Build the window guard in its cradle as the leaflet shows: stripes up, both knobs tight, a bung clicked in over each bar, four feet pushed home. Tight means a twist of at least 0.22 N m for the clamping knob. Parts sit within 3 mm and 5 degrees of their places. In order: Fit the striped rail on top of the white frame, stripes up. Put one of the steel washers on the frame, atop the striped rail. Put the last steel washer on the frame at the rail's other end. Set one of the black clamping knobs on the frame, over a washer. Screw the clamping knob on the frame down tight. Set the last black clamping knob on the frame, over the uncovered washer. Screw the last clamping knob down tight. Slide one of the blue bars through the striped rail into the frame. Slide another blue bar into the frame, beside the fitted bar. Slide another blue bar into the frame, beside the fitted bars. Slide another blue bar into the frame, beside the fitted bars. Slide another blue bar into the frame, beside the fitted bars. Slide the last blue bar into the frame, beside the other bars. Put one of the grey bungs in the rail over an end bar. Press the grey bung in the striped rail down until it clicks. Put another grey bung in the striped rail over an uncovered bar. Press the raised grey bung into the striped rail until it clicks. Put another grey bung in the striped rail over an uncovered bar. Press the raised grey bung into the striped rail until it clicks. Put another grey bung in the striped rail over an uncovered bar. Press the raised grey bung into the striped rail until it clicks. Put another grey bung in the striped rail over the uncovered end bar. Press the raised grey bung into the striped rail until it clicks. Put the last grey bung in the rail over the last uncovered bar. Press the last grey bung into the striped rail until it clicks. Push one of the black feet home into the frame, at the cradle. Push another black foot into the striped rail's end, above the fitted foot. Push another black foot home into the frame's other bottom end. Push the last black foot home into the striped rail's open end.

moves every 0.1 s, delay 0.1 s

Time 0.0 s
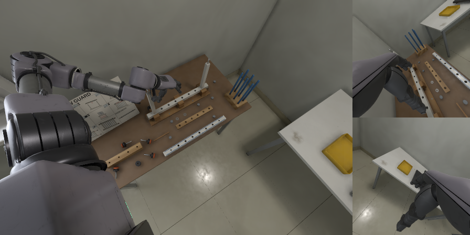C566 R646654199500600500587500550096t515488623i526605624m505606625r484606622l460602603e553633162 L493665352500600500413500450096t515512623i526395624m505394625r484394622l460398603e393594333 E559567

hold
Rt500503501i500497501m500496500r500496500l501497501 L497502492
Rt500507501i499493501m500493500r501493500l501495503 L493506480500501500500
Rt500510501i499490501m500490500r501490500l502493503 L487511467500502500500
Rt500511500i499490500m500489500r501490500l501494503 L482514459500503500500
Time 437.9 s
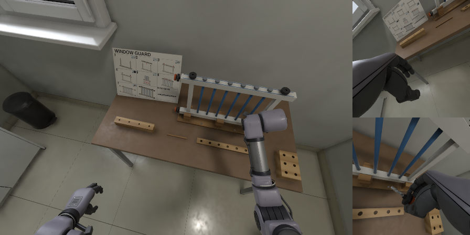C559 R602665329490599486569517570025t514526624i522567625m505564624r488542556l472539551e582645243 L425681265501600500497500400044t515483624i523424625m505424625r489460566l473462559e418632158 E494560

B505497474
hold
hold
hold
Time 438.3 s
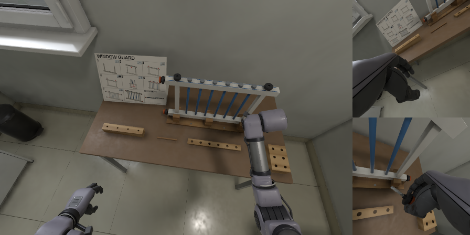C560 R593663328490599486566517573025t514526624i522567625m505564624r488542556l472539551e578643241 L419679258501600500501500400044t515483624i523424625m505424625r489460566l473462559e416630152 E494560

hold
hold
hold
hold
R509492505501497499500
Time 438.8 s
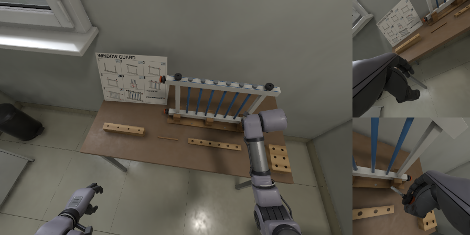C560 R594663328491599486566517573025t514526624i522567625m505564624r488542556l472539551e578643241 L419679258501600500500500400044t515483624i523424625m505424625r489460566l473462559e416630152 E494560

R519483510501494499500
R531475515502491498500
R537474517502489498500
R542473517503487497500
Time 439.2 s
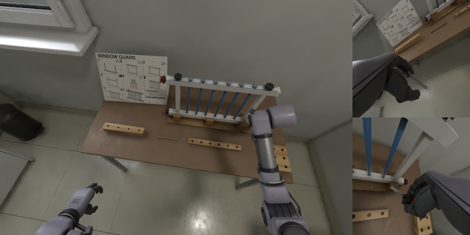C560 R605655333495599487558514581025t514526624i522567625m505564624r488542556l472539551e590638245 L419679258501600500500500400044t515483624i523424625m505424625r489460566l473462559e416630153 E494560

R543474517504487498500
R542475518504487498500
R541474520504486498500t505527491i499483494m500491497r500501500l500501500
R538471522504486498500
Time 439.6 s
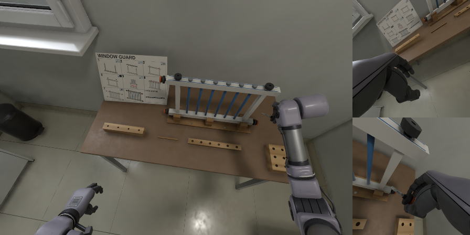C560 R620646339499600490544509589025t514526624i522567625m505564624r488542556l472539551e606627248 L419679258502600500500500400044t515483624i523424625m505424625r489460566l473462559e416630152 E494560

R533468524504486498500
R522466526505487498500
R512465527505487498500
R502472521504489499500
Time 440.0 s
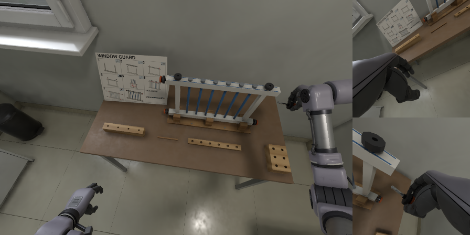C560 R632631351504600497523502597025t515525624i522567625m505564625r488543556l472540551e611616256 L419679258501600500500500400044t515483624i523424625m505424625r489460566l473462559e416630152 E494560

R497481514502493499500
R496491507501497499500
R498496503
hold
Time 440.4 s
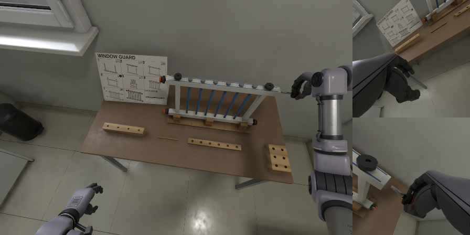C560 R631626355505600499517500599025t515525624i522567625m505564625r488543556l472540551e609614261 L419679258501600500500500400044t515483624i523424625m505424625r489460566l473462559e416630152 E494560

hold
hold
hold
hold
R498500500500498500500
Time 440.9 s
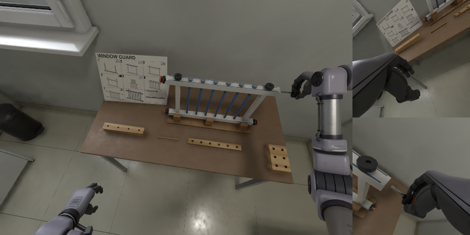C560 R632626355505600499517500599025t515525624i522567625m505564625r488543556l472540551e609614261 L419679258501600500500500400044t515483624i523424625m505424625r489460566l473462559e416630153 E494560

R496500500500496500500
R496500500500496500500
R496500501500496501500
R494500501
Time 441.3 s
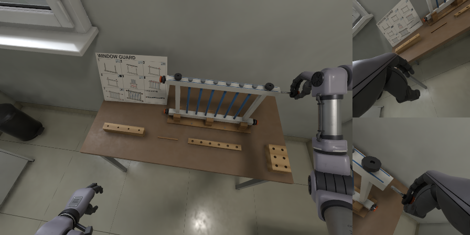C560 R630626355504600499512500599025t515525624i522567625m505564625r488543556l472540551e610614260 L419679258501600500500500400044t515483624i523424625m505424625r489460566l473462559e416630153 E494560

R493499501500498500500
R493500501
R494500501
hold
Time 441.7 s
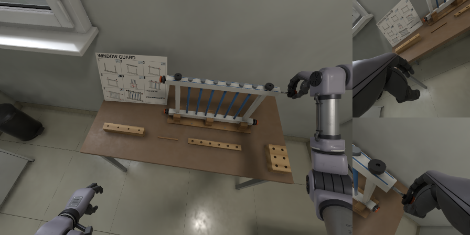C560 R627626355505600499510500599025t515525624i522567625m505564625r488543556l472540551e608614261 L419679258501600500500500400044t515483624i523424625m505424625r489460566l473462559e416630153 E494560

hold
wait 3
R493500501
R487500502
R483500502
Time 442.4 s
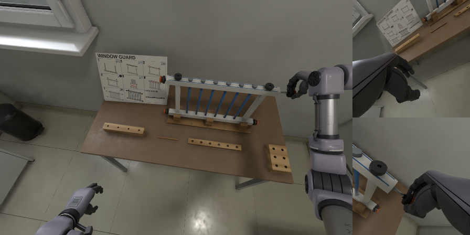C560 R625626356504600499510500599025t515525624i522567625m505564625r488543556l472540551e606615262 L419679258501600500500500400044t515483624i523424625m505424625r489460566l473462559e416630152 E494560

R484499502t503527491m500492497
R486500502
R489500502
R492500501
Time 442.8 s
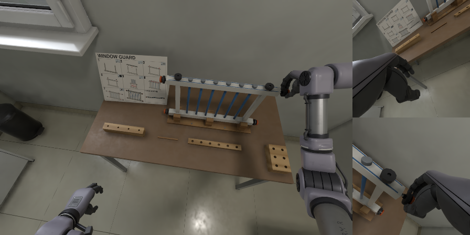C560 R619626357505600499510500599025t515525624i522567625m505564625r488543556l472540551e602617263 L419679258501600500500500400044t515483624i523424625m505424625r489460566l473462559e416630153 E494560

R494499501
hold
hold
hold
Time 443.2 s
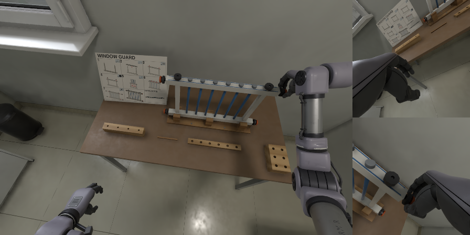C560 R618626357505600499510500599025t514525624i522567625m505564625r488543556l472540551e601618264 L419679258501600500500500400044t515483624i523424625m505424625r489460566l473462559e416630153 E494560

R499500500 Lt500504500i500496500m500496500
R500500500t503520494i499487496m500494498 Lt500507500i501493500m500493500
Rt501507498i500496499m500498499 Lt500510500i501490500m500490500
Rt500499500i500501500m500501500 Lt500511500i501489500m500489500
Lt500512500i501489500m500489500
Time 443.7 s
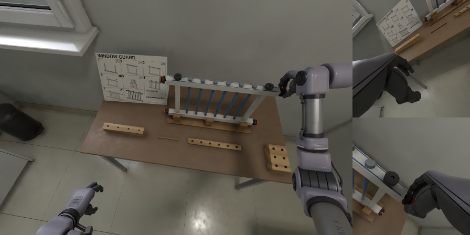C560 R618626357505600499510500599028t514524624i522568625m505565625r488543556l472540551e602617264 L419679258501600500500500400064t515492624i524413625m505413625r489460566l473462559e416630152 E494560

Rt500499500i500501500m500501500 Lt500512500i501489500m500489500
Rm500501500 Lt500512500i501493501m500489500
Rt500498500i500503500m500503500 Lt500511499i501490500m500489500
Rt501494500i501507500m500508500r500499503l500499502 Lt500508499i501492499m500491500
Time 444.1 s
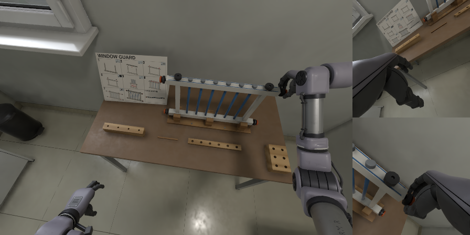C560 R618626357504600499510500599031t514522624i523570625m505567625r488543556l472540551e602617264 L419679258501600500500500400092t515507624i525401626m505399625r489460566l473462559e416630152 E494560

Rt501492500i501508500m500509500r500499505l501498505 Lt500505499i501494499
Rt501495500i500505500r500499505l501498506
Rt500499500i500501500r500499505l500499505
Rt500501500r500499505l500500503
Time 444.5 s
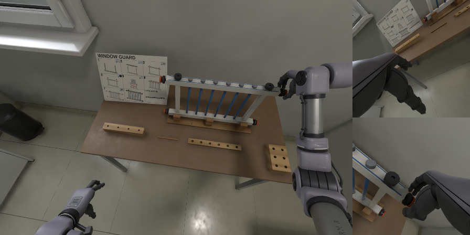C560 R618626357504600499510500599045t515516624i523577625m505576625r488541562l473538557e602617264 L419679258501600500500500400096t515512623i526396625m505394625r489460566l473462559e416630153 E494560

R500498500m500501500r500499504l500500502
R500488500
R500476499t500499500i500502500m500502500
R497468493500499500500t500495500i500505500m500506500
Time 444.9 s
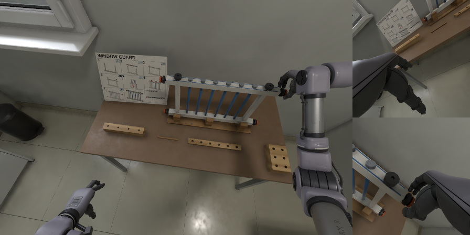C560 R618621357504600500510500599045t515517624i523577625m505577625r489540565l473538559e602616265 L419679258501600500500500400096t515512623i526396625m505394625r489460566l473462559e416630153 E494560

R493469484t500492500i501508500m500509500
R487482468500498501500t500489500i501510500m500511500r500500501
R482499456500497501500t500488500i501511500m500511500
R480514450499496500500t500488500i501511500m500511500
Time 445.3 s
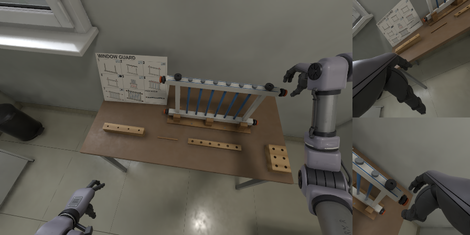C560 R613613345504600501508499600068t515506624i524588625m505589625r489540566l473538559e610616258 L419679258501600500500500400096t515512623i526396625m505394625r489460566l473462559e416630152 E494560

R479522452499496501500t500488500i501511500m500511500
R479529456499496501500t500489500i501511500m500511500
R480534459499496502500t501490499i501507500m500511500
R480539461499496502500i501506499
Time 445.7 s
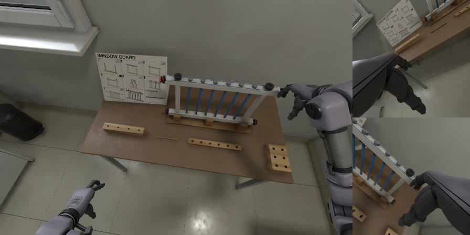C560 R605624327505600501502499600096t515491624i526603625m505603625r489540566l473538559e625616235 L419679258502600500500500400096t515512623i526396625m505394625r489460566l473462559e416630153 E494560

R481540463499496502500
R482543464500495501500
R484543465500495501500
R485543465499496502500
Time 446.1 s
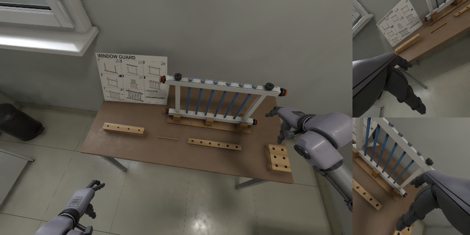C560 R598641313504600501496499600096t515488623i526605625m505606625r489540566l473538559e635608216 L419679258502600500500500400096t515512623i526396625m505394625r489460566l473462559e416630153 E494560

R486542464499496502500
R488540463500496501500
R490539459500496500500
R491535456500496501500
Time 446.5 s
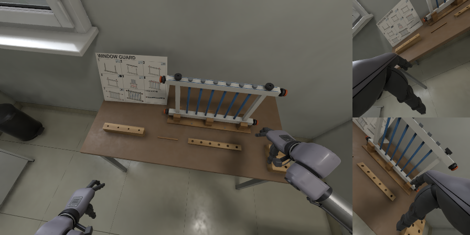C560 R593655300503600501492500600096t515488623i526605625m505606625r489540566l473538559e635607201 L419679258501600500500500400096t515512623i526396625m505394625r489460566l473462559e416630152 E494560

R492530454500495501500
R494525452500495501500e519453487
R493521454499495501500e514461490
R492517464499496501500e500490480
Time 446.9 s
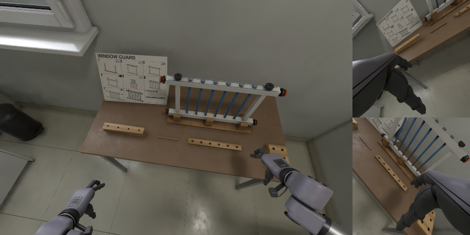C560 R590668278503600501484499599096t515488623i526605625m505606625r489540566l473538559e640592193 L419679258502600500500500400096t515512623i526396625m505394625r489460566l473462559e416630153 E494560

R493513475e488514468
R496507488e488516477
Re495506491
R501500501
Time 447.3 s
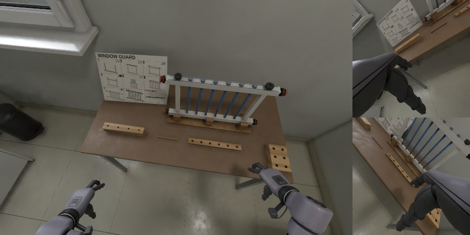C560 R587671272502600501483499598096t515488623i526605625m505606625r489540566l473538559e636596184 L419679258501600500500500400096t515512623i526396625m505394625r489460566l473462559e416630153 E494560

hold
hold
R500500500500499500500
hold
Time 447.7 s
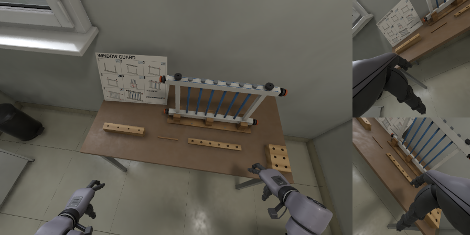C560 R587671272502600501483500598096t515488623i526605625m505606625r489540566l473538559e636597184 L419679258501600500500500400096t515512623i526396625m505394625r489460566l473462559e416630152 E494560

hold
hold
hold
hold
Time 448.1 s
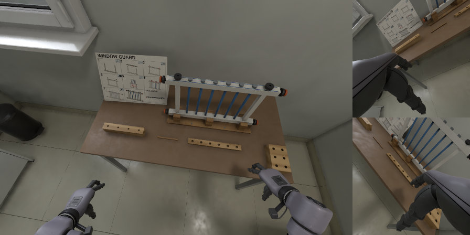C560 R587671272502600501482500598096t515488623i526605625m505606625r489540566l473538559e637596185 L419679258501600500500500400096t515512623i526396625m505394625r489460566l473462559e416630152 E494560

hold
hold
hold
hold
